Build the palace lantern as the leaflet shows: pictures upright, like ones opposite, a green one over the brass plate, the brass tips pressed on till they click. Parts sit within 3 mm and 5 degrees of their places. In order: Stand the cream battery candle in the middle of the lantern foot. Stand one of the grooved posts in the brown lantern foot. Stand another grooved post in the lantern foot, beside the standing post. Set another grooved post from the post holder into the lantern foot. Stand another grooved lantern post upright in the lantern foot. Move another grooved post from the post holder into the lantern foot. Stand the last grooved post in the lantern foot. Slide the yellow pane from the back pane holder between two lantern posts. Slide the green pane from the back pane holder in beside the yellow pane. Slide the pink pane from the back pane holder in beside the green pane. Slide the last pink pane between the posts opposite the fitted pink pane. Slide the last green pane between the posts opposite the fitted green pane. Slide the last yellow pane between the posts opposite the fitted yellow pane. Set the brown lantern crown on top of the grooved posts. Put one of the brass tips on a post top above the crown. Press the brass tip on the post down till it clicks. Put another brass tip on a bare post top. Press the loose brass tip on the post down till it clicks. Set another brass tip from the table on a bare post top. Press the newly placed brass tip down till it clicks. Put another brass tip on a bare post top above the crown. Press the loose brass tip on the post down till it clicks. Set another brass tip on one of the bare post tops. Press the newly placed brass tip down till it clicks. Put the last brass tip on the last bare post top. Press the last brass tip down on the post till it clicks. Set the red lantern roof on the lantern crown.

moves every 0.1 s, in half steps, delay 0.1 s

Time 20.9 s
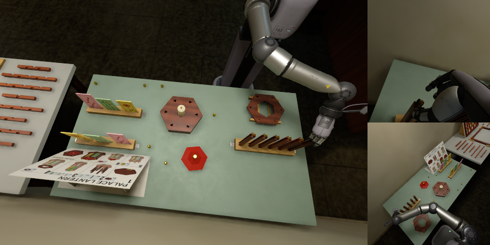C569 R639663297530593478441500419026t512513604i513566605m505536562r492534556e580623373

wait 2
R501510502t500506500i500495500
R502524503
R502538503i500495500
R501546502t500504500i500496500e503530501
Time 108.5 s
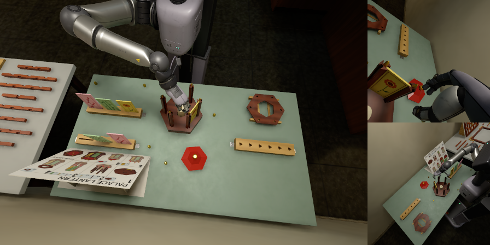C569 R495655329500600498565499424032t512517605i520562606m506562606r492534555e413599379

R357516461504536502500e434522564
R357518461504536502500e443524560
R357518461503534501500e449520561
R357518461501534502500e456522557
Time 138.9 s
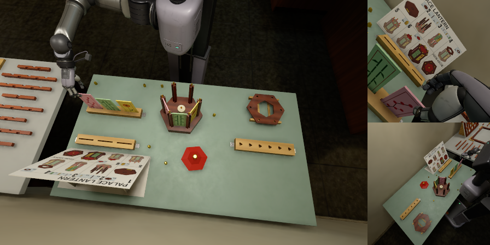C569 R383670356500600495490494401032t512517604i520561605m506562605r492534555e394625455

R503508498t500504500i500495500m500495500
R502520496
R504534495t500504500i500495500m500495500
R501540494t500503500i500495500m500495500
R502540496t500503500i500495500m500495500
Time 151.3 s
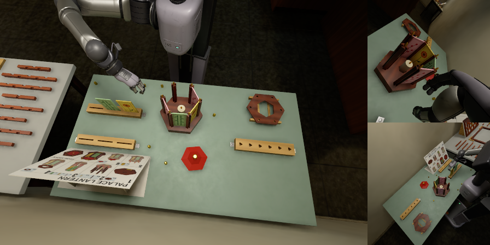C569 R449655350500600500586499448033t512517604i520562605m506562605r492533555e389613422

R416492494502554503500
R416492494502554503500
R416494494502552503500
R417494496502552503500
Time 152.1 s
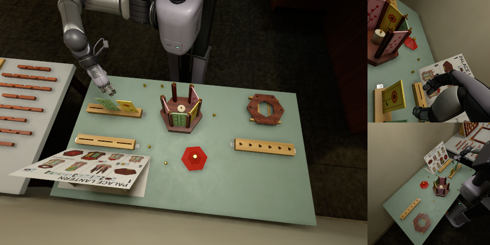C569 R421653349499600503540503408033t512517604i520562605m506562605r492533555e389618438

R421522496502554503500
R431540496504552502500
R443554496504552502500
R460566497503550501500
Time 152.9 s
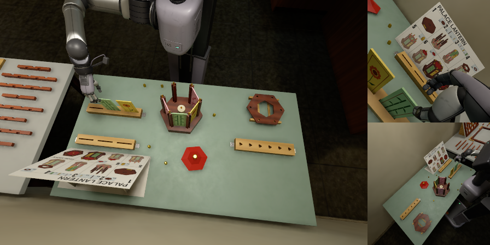C569 R407669348500600506493506400033t512517604i520562605m506562605r492533555e390621441

hold
hold
hold
hold
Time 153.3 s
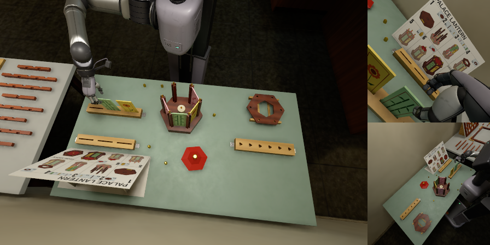C569 R407671348501600505490505401033t512517604i520562605m506562605r492533555e390621441

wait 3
R501498497
hold
R503500498501500502500
R503500498
hold
hold
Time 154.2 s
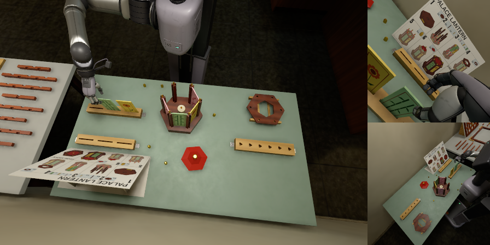C569 R407671348500600506490506401033t512517604i520562605m506562605r492533555e390621441

hold
R503508501t500505500i500495500m499494500
R504518502
R505530504t500505500i500495500m500494500
R504538502t500504500i500495500m500494500
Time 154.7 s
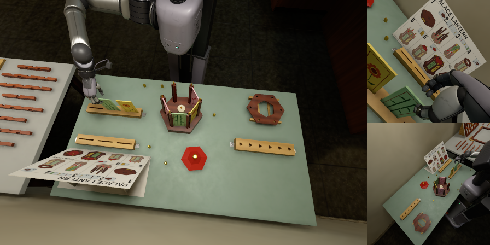C569 R407673348500600506490506401023t513521604i520557605m505556605r492533555e390621441

R504538502t500503500i500495500m500494500
R501534502t500504500i500495500m500494500
R501520502t500504500i500495500m500494500
Rt500504500i500495500m500494500
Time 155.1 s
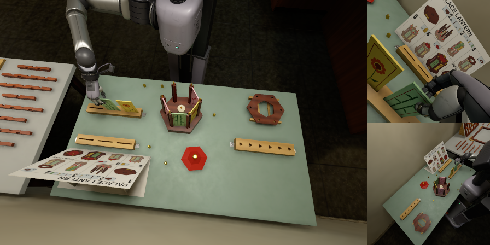C569 R407678348500600506490506401012t513525604i520551605m505549606r492533555e389622441

R503504501t500504500i500495500m500494500
Rt500504500i500495500m500495499
Rt500504500i500494500
Rt500501500i500498500
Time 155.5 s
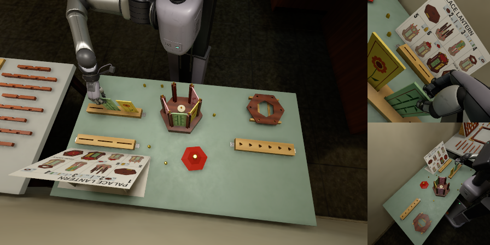C569 R407679348500600506490506401002t513529605i520544606m505543606r492533555e389622441

Rt500505498i499498498m500497498r500500499
Rt501509496i499497497m499495497r500500498
Rt501511496i499497497m499494497r500500497
R502496499
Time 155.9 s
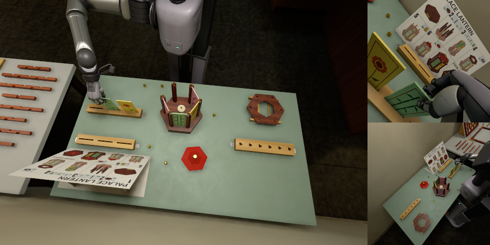C569 R407679348500600506490506401000t513531604i520544604m505543605r492533553e389622441

R502482499i499497499r500500498
R502466499r500500498
R503450501499502498500r500500498
R503438501497506499500
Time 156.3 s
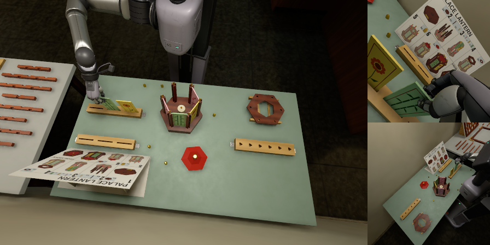C569 R407675348500600506490506401000t513531604i519544605m505543605r492533551e390622441

R503418501497514499500m500494497r500500498
R502396499497524502500
R503376501496532500500
R503360501494536502500r500501498
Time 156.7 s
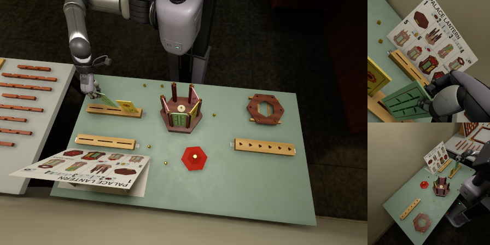C569 R407661348501600504480504402000t513531604i519544605m505542605r492533549e390620442

R503352501494540502500
R503348501495540503500e496464467
R503348498495542503500
R506352491495540503500t500509497r499501500
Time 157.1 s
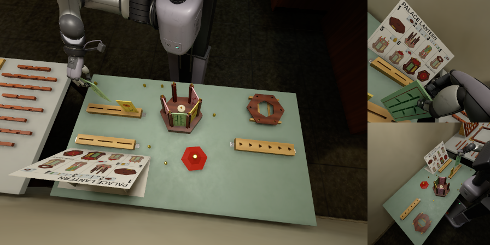C569 R407638348500600500459500409000t513531604i519544605m506542605r492534547e389615437

R514362474495540503500
R523378457495538503500
R524416452497530502500
R521456458497522502500
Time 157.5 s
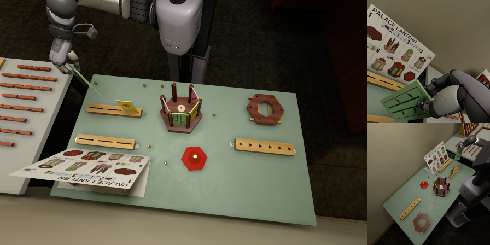C569 R410617342498600498440497420000t513531604i519544605m506542605r491535547e391603426

R512484474498514501500
hold
hold
hold
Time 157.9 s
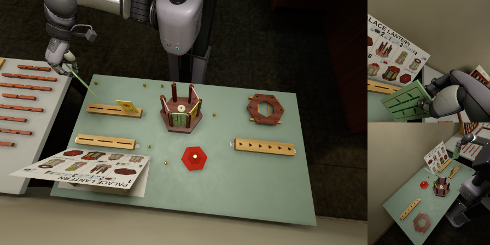C569 R410616340498600497436496423000t513531604i519544605m506542605r491535547e392601422

hold
B497501503
B489505513
Rt499510497i500498499r500501499 B478510527
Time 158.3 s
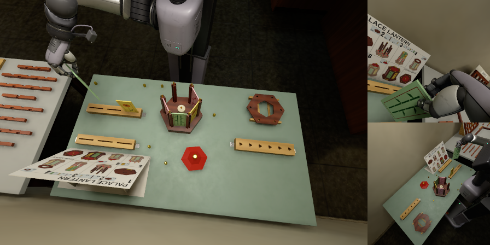C569 R413617339499600497438497421000t513531604i519544605m506542605r491535547e393600421

B466516541
B455520552
B447523562
R505498504498500501500 B441524569
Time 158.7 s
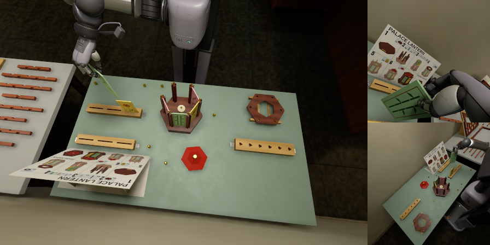C569 R439616342498600497449496414000t513531604i520545605m506542605r491536547e408600420

B438525573
B437525574
B440525572
R501498502 B445523566
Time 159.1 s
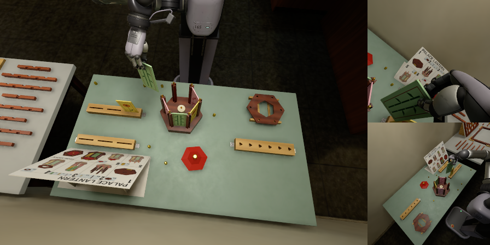C569 R477616352499600496468496405000t513531604i520545605m506542605r491536547e430601421

B452520557
B461516546
B472512534
B485507519
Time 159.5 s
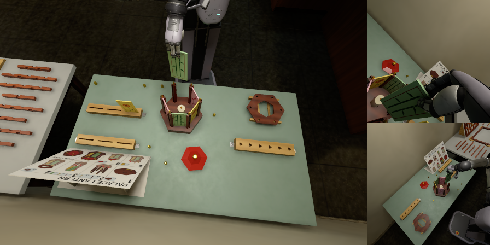C569 R500616363499600495482495402000t513531604i520545605m506542605r491536547e444601425

hold
hold
hold
hold
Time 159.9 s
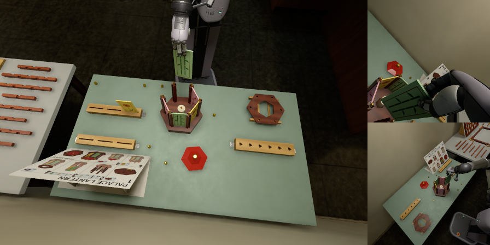C569 R501617363500600496483496402000t513531604i520545605m506542605r491536547e445601425

hold
hold
hold
hold
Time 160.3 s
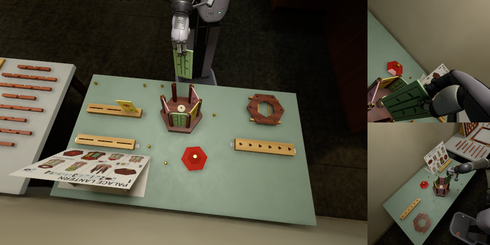C569 R502616363500600496483496402000t513531604i520545605m506542605r491536547e445601425

R503490501
R504486502
R505502504m499493497
R505526504500498500500
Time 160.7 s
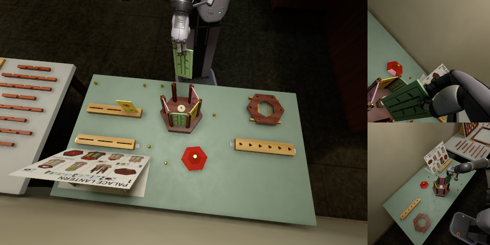C569 R502616363500600496483496402000t513531604i520545605m505542605r491536547e445600425

R504540502
R503540501
R503532501
R503524501
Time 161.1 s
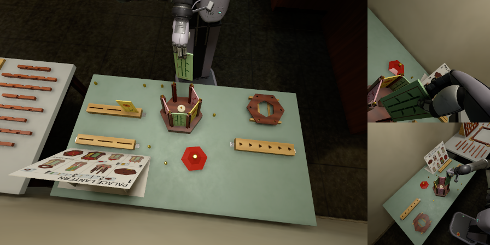C569 R502622363500600496484496401000t513531604i520545605m505542605r491536547e444602426

R503518501
R503512501
hold
hold
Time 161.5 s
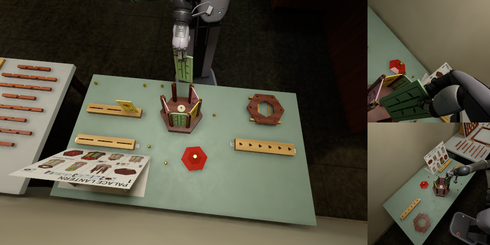C569 R502624363500600496484496401000t513531604i520545605m505542605r491536547e444603426

hold
hold
R501498502499494503500
R501498502499486506500
R502498499499476506500
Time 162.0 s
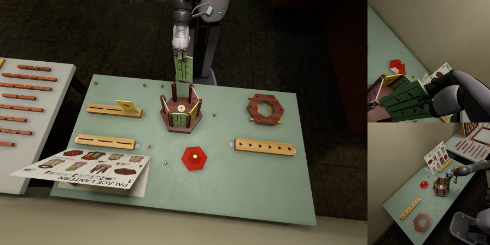C569 R502624363499600496486496401000t513531604i520545605m505542605r491536547e443603426

R502498499498470508500
R502498499497470507500
R502500499497476507500
R503500501498484504500
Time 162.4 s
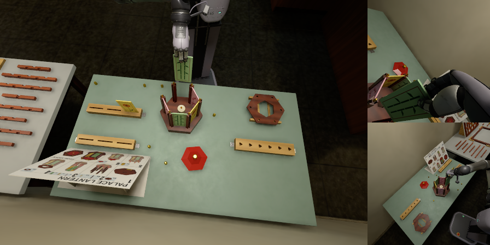C569 R502624363496600494503494400000t513531604i520545605m505542605r491536547e442605428

hold
hold
hold
Rm499493495
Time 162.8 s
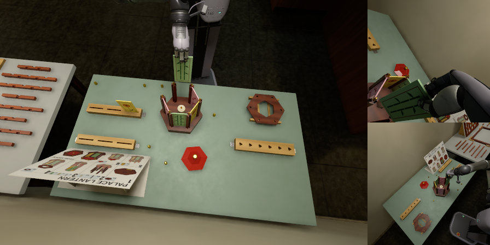C569 R502624363495600494505494400000t513531604i520545605m505542605r491536547e442605428

hold
hold
R503504501
R503512501
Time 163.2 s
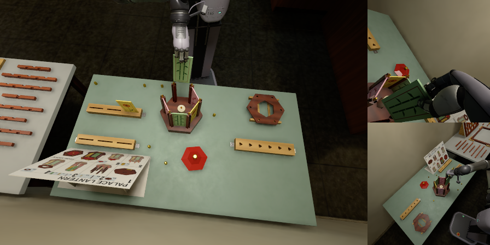C569 R502624363495600494505494400000t513531604i520545605m505542605r491536547e442605428

R503522501502498499500
R503528501
R501532502
R501532502
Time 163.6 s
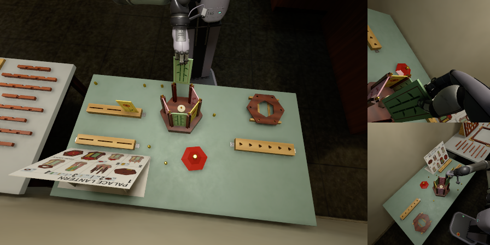C569 R502628363496600494506494400000t513531604i520545605m505542605r491536547e441606429

R501528502
R503522501
R503514501t498510496m500494497
hold
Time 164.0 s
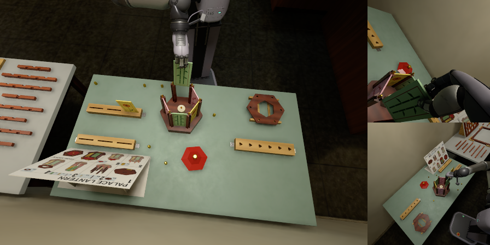C569 R502633363496600494506494400000t512531604i520545605m505542605r491536547e441608429

hold
hold
hold
hold
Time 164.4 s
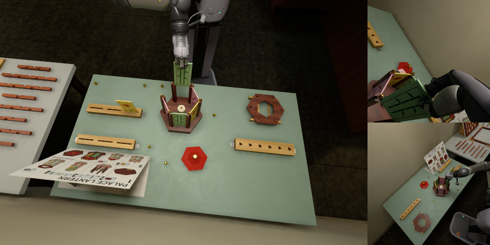C569 R502633363496600494506494400000t512531604i520545605m505542605r491536547e440608429

hold
R503502501
R503516501
R503536501
R501564502
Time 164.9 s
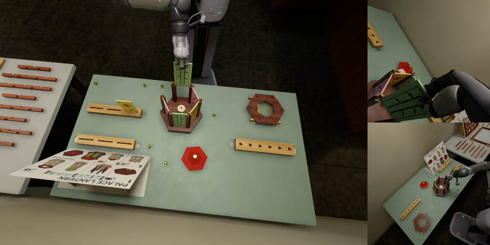C569 R502635363496600494506495400000t512531604i520545605m505542605r491536547e440609429

R501588502498502501500
R501604502
R501612502500502500500
R501614502e494538502
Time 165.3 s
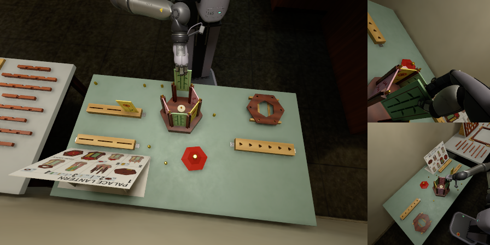C569 R502648363496600494505494400000t512531604i520545605m505542605r491536547e439613430

R501612502t499510497m499492496
R501598502
R501580502
R501558502
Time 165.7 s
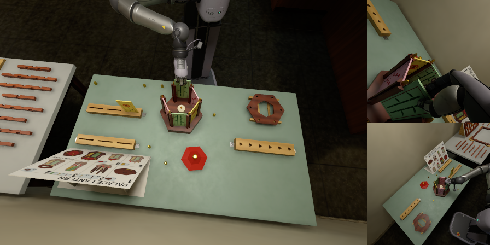C569 R502665363496600494505494400000t512531604i520545605m505542605r491536547e439618430

R502542503
R501524502
R503512501
hold
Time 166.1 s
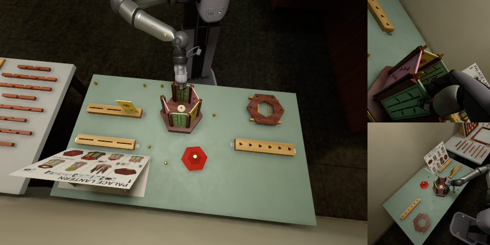C569 R502672363496600494505494400000t512531604i520545605m505542605r491536547e439619429

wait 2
Rt500505498i500499500m499496498
R503498501t500499500i500500501m500499500
Rt500498500i500501500m500502500
R501492502t500498500i500503499m500503500
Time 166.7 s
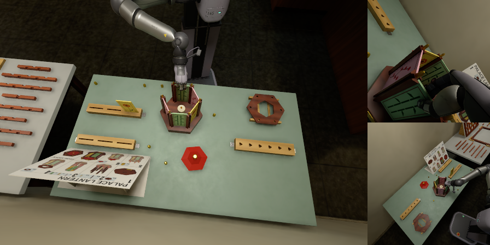C569 R502672363496600494505494400003t512529604i520545605m505543605r491536547e439619429

R501476502t500497500i500504500m500504500
R500456500t500493500i500509500m500512500r500499502
R497430499500502500500t500488500i500513500m500517500r500499504
R489414498502504499500t500491500i500511500r500499505
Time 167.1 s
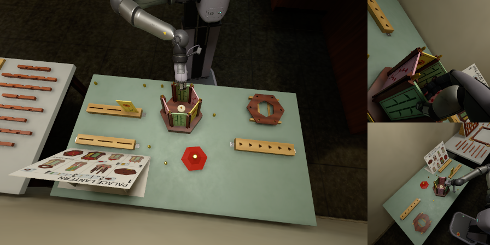C569 R502665363496600494505494400024t512520604i520557605m505557605r491535549e439618430

R453420490503506498500i500507500r500499505
R416442480503506498500r501499504
R380474472505508497500r501499503
R363500467506508498500
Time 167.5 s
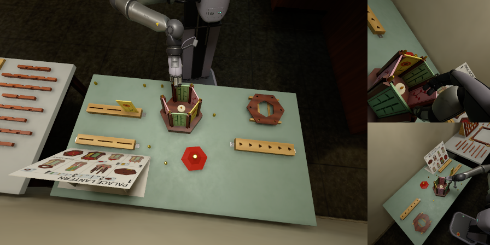C569 R491656360497600496502496400032t512517604i520561605m505562605r492534554e436618436

R354518465506508498500r500500501
R353526463506508498500
R353528463506508498500
R352528464506510498500
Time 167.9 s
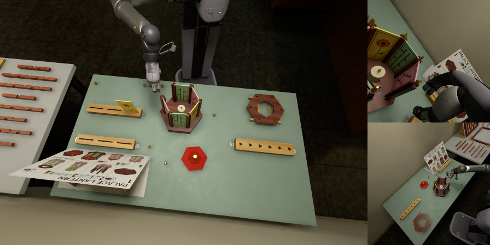C569 R466660354499600501497501400032t512517604i520561605m505562605r492534555e433621444

R352528464504510500500
R354528465503510498500
R360528466503508498500
R369528469503508498500
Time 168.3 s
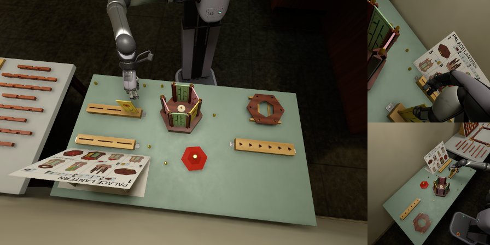C569 R443665348500600503492503400032t512517604i520561605m505562605r492534555e433622444

R402532477504506500500
R438538485
R471528492
hold
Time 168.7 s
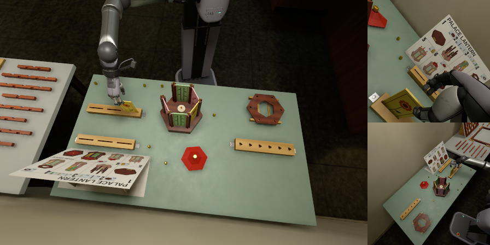C569 R432670346501600505490505401032t512517604i520561605m505562605r492534555e434622441

R498506501
hold
hold
hold
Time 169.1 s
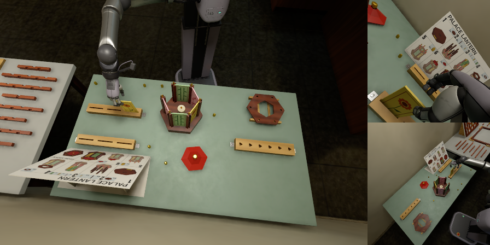C569 R432671346501600505490505401032t512517604i520561605m505562605r492534555e434622441

R503508501t500504500i500497500m500496500
R504518500i500496500m500495500
R504530500t500504500m500495500
R504536500t500503500i500496500m500495500
R503536501t500503500i500496500m500495500
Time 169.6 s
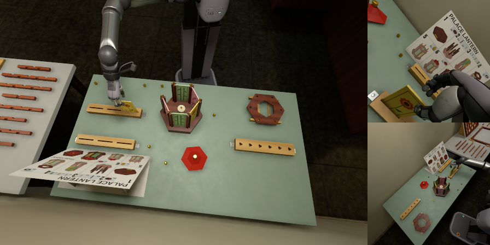C569 R432674346501600505490505401024t512521604i520557605m505557605r492534555e434622441

R502532503t500503500i500496500m500495500
R502520503t500503500i500496500m500495500
Rt500503500i500496500m500495500
Rt500504500i500496500m500495500
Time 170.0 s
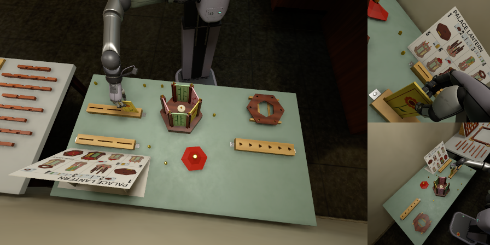C569 R432679346501600505490505401014t513525604i520552605m505550606r492534555e434622441

Rt500504500i500496500m500495500
Rt500504500i500496500m500494499
Rt500504500i500496500
Rt500504500i500495500m500497500
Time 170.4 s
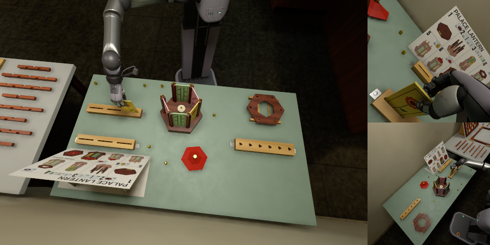C569 R432679346501600505490505401004t513529604i520547605m505544605r492534555e434622441

Rt500499500i500495500m500501500
Rt500502499i499500499m500499499
R502496499t500507498i499499499m500496498r500500499
R502484499t501512496i499498498m500495497r500500497
